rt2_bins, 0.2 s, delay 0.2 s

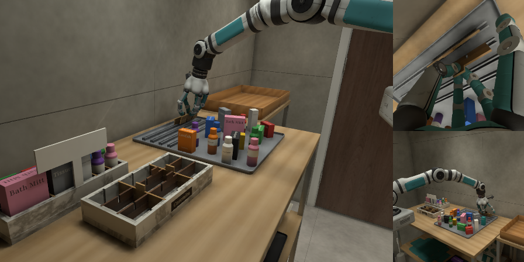R 768 -319 63, 20 -3 -98, -96 17 -21, 2, tips 0 -7 146, 89 -29 145, 6 8 148, -6 8 148, -43 -14 147. Base. Camera 377 707 354, 32 -89 -32, -94 -35 5

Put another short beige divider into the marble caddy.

0 128 128 129 128 128 128 255 128 128 128 128 128 128 128 128 128 128 128 128 128 128 128 128 128 128
